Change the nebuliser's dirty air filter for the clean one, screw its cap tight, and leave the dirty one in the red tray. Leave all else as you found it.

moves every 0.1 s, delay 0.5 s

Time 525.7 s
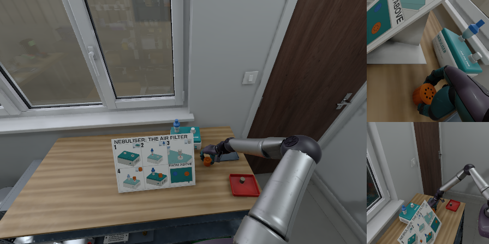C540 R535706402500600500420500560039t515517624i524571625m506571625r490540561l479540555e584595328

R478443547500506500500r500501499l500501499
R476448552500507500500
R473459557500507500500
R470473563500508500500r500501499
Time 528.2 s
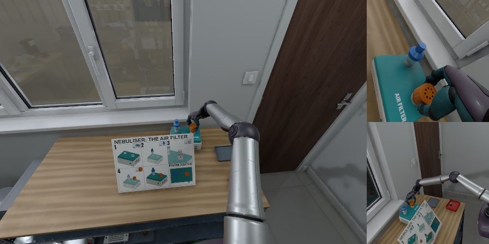C540 R515676449500600499437500577039t515518624i524571626m506571625r490542556l478542551e548598346

R500500499500519500500
R500500498500539499500
R500501498500554499500
R501501498500558499500
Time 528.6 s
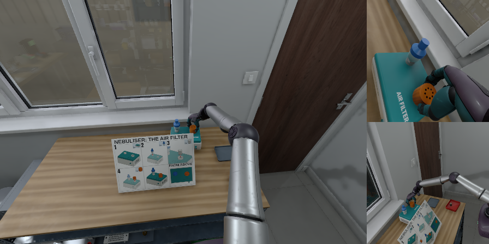C540 R515680449500600499437500577039t515518624i524572626m507572625r490542556l478542551e548600347

R502501498500559500500
R503500498500559499500
R502500498500560499500
R501499498500560498500
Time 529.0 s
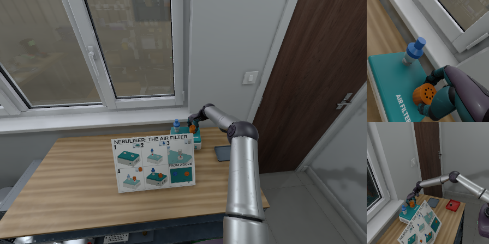C540 R514680449500600499451501587039t515518624i524571626m507572625r490542556l478542551e544594346

R501499499500558498500
R501499499500554498500
R501499498501540499500
R500499498500523499500t504529493m499486496r499501500
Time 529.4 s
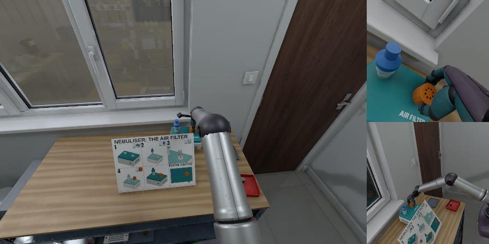C540 R515680449499600499508501600039t514518624i524572626m507572625r490542556l478542551e517587343

hold
hold
R501499498500501500500
hold
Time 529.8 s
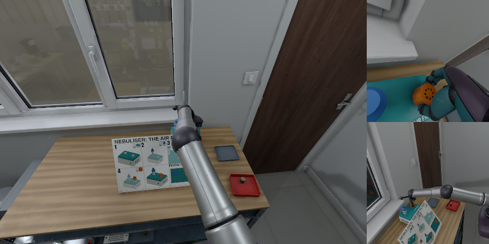C540 R516680449499600499569501572039t515517624i524571626m507571625r490542556l478542551e499601344

hold
hold
Rt502519496i499490497m500491497
R500499498t500505500i500498500m500498500
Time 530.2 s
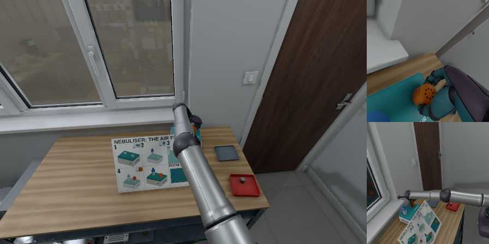C540 R515680449500600499586500551039t514517624i524571626m506571626r490543556l478542551e500609345

R500498498500499500500t500498500i500501500m500501500
R500498498500496500500t500496500i500503500m500503500
R500499498500482501500t500494500i500507500m500507500r500500501l500500501
R500499498500467501500t500492499i500511499m500511499r500499502
R501499498500453501500t500497500i500508500r500498506l501498505
R501499498500445500500i500504500m500504499r500499504l501499503
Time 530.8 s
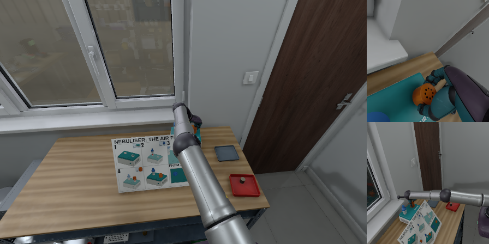C540 R515680449500600500587500550041t515516624i524572626m506572626r489543556l478542551e500609346

R502500498500442500500l501497504
R502500498501441501500t500501500i500499500m501499500r501498503l501498503
R501499499501441501500t500501500r501498504
R501497500501441501500r500499503
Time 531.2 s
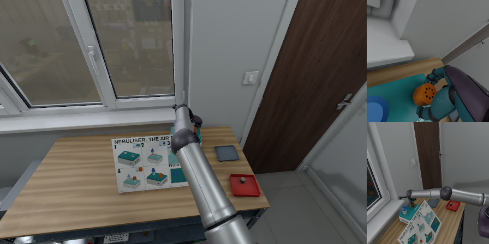C540 R515680449500600499577501564053t515511624i524579626m506579626r490542557l478542552e499602343

R501496501501441501500m500499500r500500502l500501501
R502495501501441502500
R504495501502451503500r500501501l500501501
R505496500501469503500
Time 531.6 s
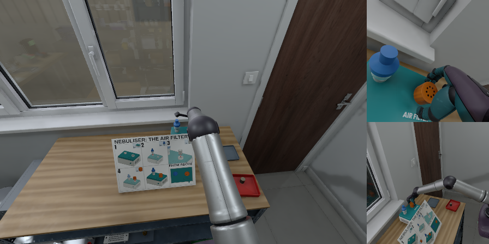C540 R515681448500600498522502597058t515510624i524583626m506583625r490541562l479538557e512588343

R505498499l500500501
hold
hold
hold
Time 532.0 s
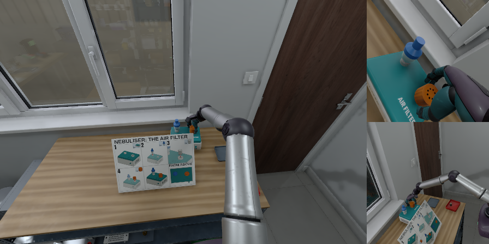C540 R514681448502600498455502589057t515511624i524583626m507582625r490540565l479539558e541592346

Rt500505500i500495500m500495500
hold
Rt500505500i500495500m500495500
Rt500504500i500495500m500495500
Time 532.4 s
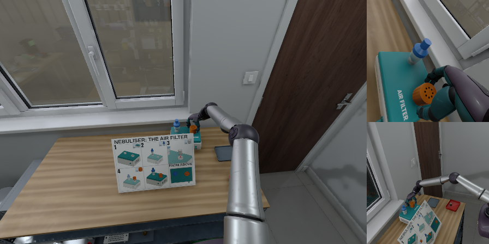C540 R515680448500600500433500574056t515511624i524583626m506582625r490540566l479539560e548601347

R500500499500501500500t500504500i500495500m500495500
R500500499500504500500t500504500i500494500m500495500
R499500498500520499500t500501500i500499500m500499500
R499500498500539499500t501511499i499495499m500496499r500500499l500500499
R500501497500552499500t502522495i498490498m499491497r500500497l501500497
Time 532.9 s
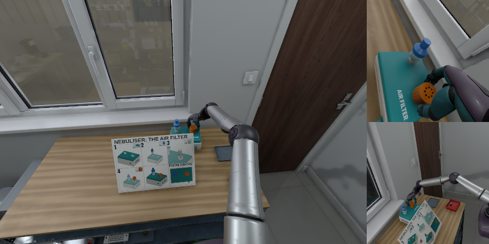C540 R515680448500600499433500574047t515515624i524578626m506578625r490540566l479539560e548601347

R501501498500557500500t504529492i498486497m499487496
R501500498500558500500r500500497
R501499499500558499500t504528492i499483496m500485495r500500497l501500497
R501499499501559499500
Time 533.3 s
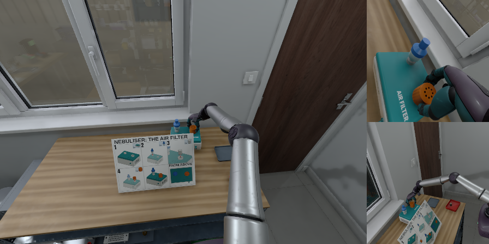C540 R515680449499600499435500576042t515517624i524574626m507574625r490540566l479539560e548599347

R500498500501560498500r500500497
R500498500501558498500m500486496r500500497l500500498
R500498500500552498500
R500498500500546499500
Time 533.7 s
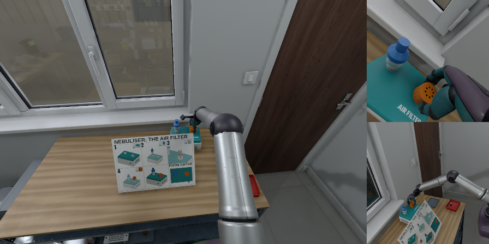C540 R515681448499600498486501599039t514520624i523574626m506574625r490540563l479539557e527586344

R500498499500535499500i498486497r499501498l500501499
hold
hold
R500498499500502500500t506530492r500501499l500501499
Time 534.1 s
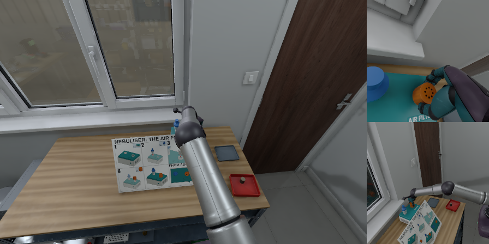C540 R516680449499600499559501581039t515519624i524573625m506573625r491540560l479539554e501595342

hold
hold
Rt506530492r500501499l500501499
Rt504521495i498490498m499490497
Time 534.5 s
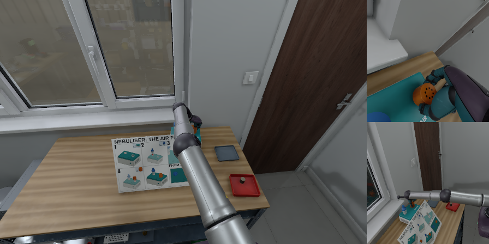C540 R515681449499600499587501549039t513519624i524573625m507573625r490540558l479540552e501611346

Rt501506499i500497499m500497499l500500501
R501498499t500499500i500501500m500501500r500499501l500499501
Rt500497500i500503500m501503500
R501499499500496500500t500495500i500505500m500505500
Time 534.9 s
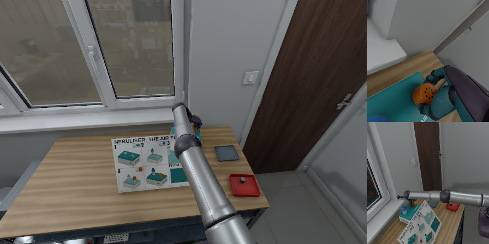C540 R515681449500600499589501546039t514519624i524573625m507573625r490541557l478541551e501612346

R501499499500484500500t501492500i500509500m500510500r500498503l501498502
R501499498500471500500t501495500i500507500m500507500r500499506l501499505
R501499497500460500500t501498500i500504500m500503500r500500504l501499505
R501499497500450501500r500500503
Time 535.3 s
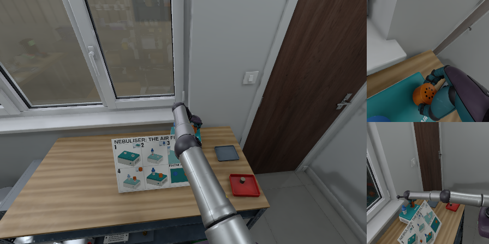C540 R515680449500600499589501546042t514517624i524574625m506574625r490542556l478541552e501612346

R501501498500442501500r500500502l501499502
R502500498501439501500t500501500r500500502l500500502
R501500498501440501500r500500502
R500498499501441501500r500500502
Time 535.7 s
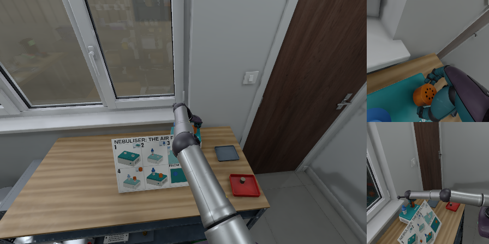C540 R515680449500600499581501558057t514510624i524582626m507583625r490540560l478539554e499606344

R500496500501441501500r500500502l500500501
R501495501502441502500
R503494502501442502500
R504496502501445502500
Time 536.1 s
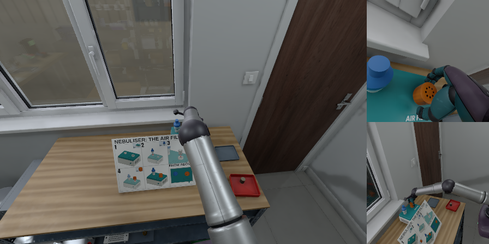C540 R515681448500600498532502595057t515511624i524583625m507582625r490540563l479539558e509589342

R505498500501460502500
hold
hold
R502499498
